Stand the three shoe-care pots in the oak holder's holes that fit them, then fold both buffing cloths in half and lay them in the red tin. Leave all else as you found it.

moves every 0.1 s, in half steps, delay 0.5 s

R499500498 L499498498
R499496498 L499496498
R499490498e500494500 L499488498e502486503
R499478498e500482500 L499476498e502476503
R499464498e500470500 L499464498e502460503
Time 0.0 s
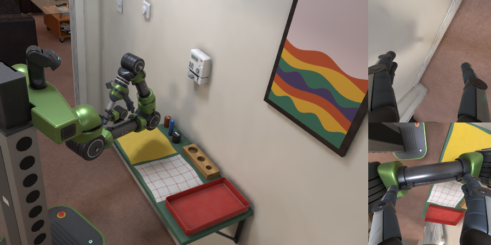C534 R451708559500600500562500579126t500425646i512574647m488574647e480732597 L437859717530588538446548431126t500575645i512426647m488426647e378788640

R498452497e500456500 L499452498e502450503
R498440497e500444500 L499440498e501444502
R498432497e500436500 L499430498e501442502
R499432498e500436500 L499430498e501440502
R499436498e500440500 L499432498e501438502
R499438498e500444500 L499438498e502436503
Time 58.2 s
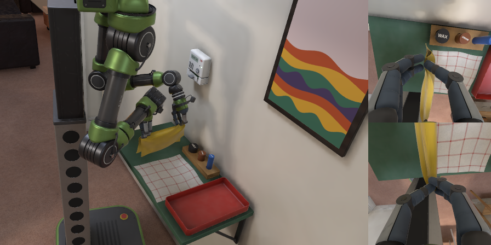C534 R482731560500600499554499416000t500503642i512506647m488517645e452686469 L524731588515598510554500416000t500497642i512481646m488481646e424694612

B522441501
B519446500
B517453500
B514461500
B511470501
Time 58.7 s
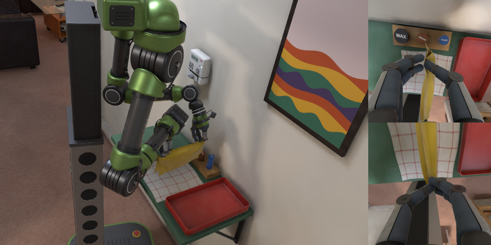C534 R505731531500600500554500416000t500503642i512506647m488517645e475686440 L547731558515598510555500416000t500497642i512481646m488481646e446694583

B507479501
B504489500
hold
hold
hold
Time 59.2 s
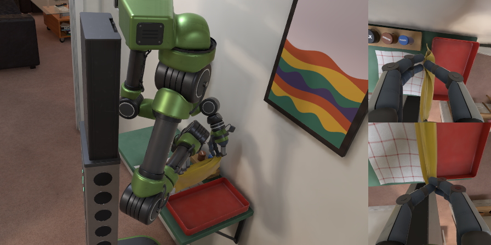C534 R522731508500600500554500416000t500503642i512506647m488517645e492686418 L565731536515598510555501416000t500497642i512481646m488481646e464694561

hold
hold
hold
hold
hold
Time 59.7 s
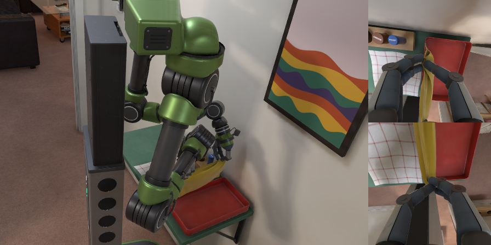C534 R526731504500600500554499416000t500503642i512506647m488517645e496686414 L568731532515598510555500416000t500497642i512481646m488481646e467694556

hold
hold
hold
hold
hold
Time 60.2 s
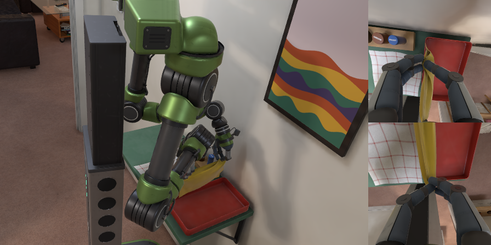C534 R526731504500600500554499416000t500503642i512506647m488517645e496686414 L568731532515598510555500416000t500497642i512481646m488481646e467694556

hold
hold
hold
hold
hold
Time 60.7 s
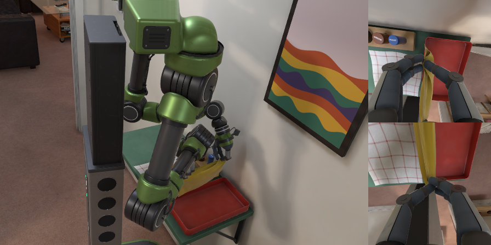C534 R526731504500600500554499416000t500503642i512506647m488517645e496686414 L568731532515598510555500416000t500497642i512481646m488481646e467694556

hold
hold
R502506499 L502506496502500499500
R504514495 L504514492504502495500
R509528491 L510528486506502491500
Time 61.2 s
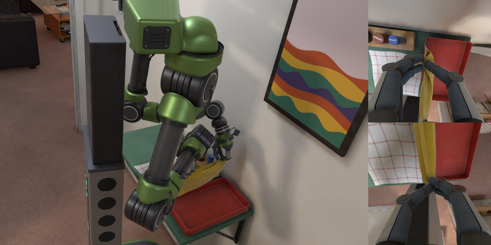C534 R526731504500600500554499416000t500503642i512506647m488517645e496686414 L568731532515598510555500416000t500497642i512481646m488481646e467694556

R510542490500502500500 L513542484508502490500
R509556491 L511558485
R505568494 L508568490
R505574494 L504574492500502497500
R505576494 L504576492
R506576488 L507576485
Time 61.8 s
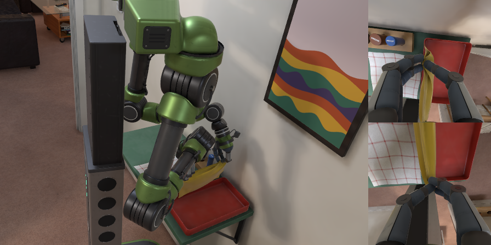C534 R527734504500600499554499416000t500503642i512506647m488517645e495686414 L569734531517598512554500416000t500497642i512481646m488481646e467694557

R509574481 L513572476
R515566472 L521566463
R520558466 L528558453
R522550462 L532554445
R523548459 L535550441
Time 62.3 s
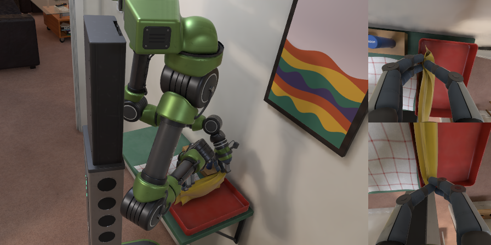C534 R528747502500600499554499416000t500503642i512506647m488517645e493685414 L571747529520597514553501416000t500497642i512481646m488481646e467694557

R524546458 L535546441
R525546456 L534542444
R526538457 L532536448
R523532459 L528530453
R518522470 L522520462
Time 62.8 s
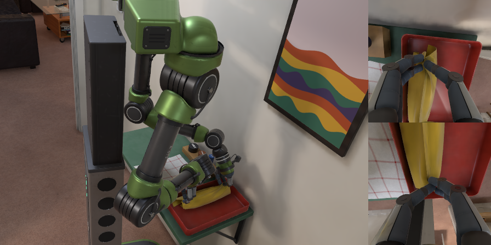C534 R531759497500600500553500415000t500503642i512506647m488517645e488685416 L576759521520597514553501415000t500497642i512481646m488481646e473695556

R512514479 L515514472
R506508488
L504504492
L500500497
hold
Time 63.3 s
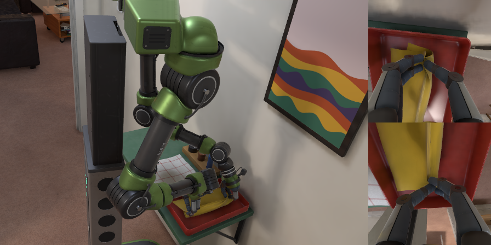C534 R536767489500600500553500416000t500503642i512506647m488517645e481685423 L582767511520597514553501415000t500497642i512481646m488481646e484695552

hold
hold
hold
hold
hold
hold
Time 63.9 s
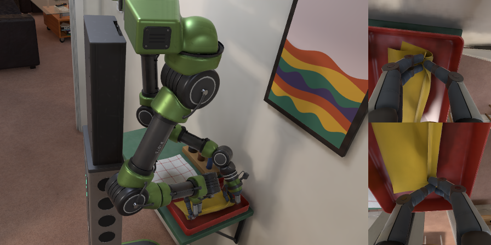C534 R538768487500600500553500415000t500503642i512506647m488517645e480685426 L584768508520597513553501415000t500497642i512481646m488481646e487695551

R500498500 L502498499
R501498502 L505498494
R502496503 L511496488
R503496505 L515496482
L515496482
R502498503 L512498486
R501498502
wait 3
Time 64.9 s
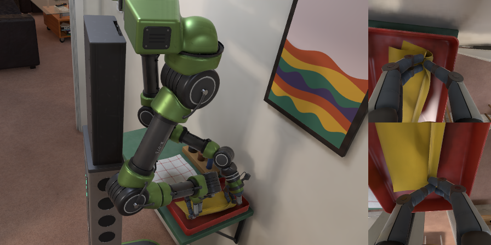C534 R538768487500600500553499415000t500503642i512506647m488517645e480685426 L586768506520597513553501415000t500497642i512481646m488481646e489694550

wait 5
L495500506508500504500
R496500501 L491502511516500508500
L485504518523500515500
L482504523527498518500
R497500500 L480504527531498520500
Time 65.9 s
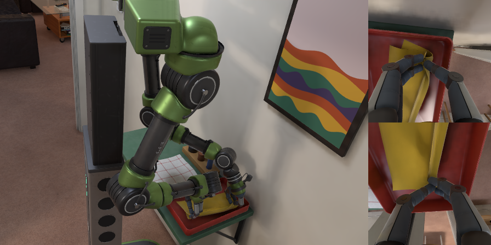C534 R539768487500600500553500415000t500503642i512506647m488516645e480686426 L587768505520597513553501415000t500497642i512481646m488481646e491694549

R497500500 L481506528533500519500
L481506525530500518500
R497500500 L483504522526500516500
hold
hold
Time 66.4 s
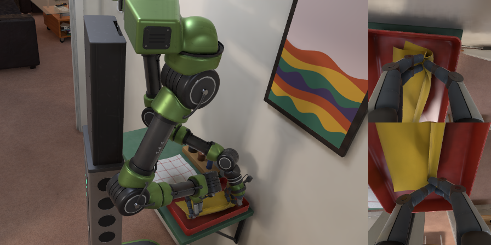C534 R539768487500600500553499415000t500503642i512506647m488516645e480685426 L585768507513596524553514416000t500497642i512481646m488481646e493694547

L496500505504500502500
L497500502
hold
hold
L495486503506500505500
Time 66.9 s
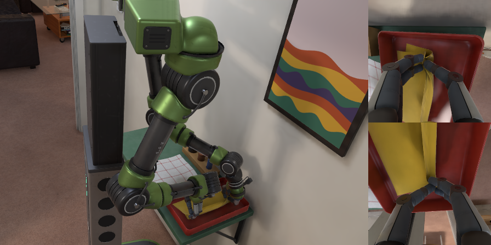C534 R538768487500600500553500416000t500503642i512506647m488516645e480685426 L582769512503591541551534421000t500497642i512481646m488481646e497693544

L491474504513500508500
L489458505521500512500
L486452508525500514500
L485454510526500516500
L486466512523500515500
L489492512
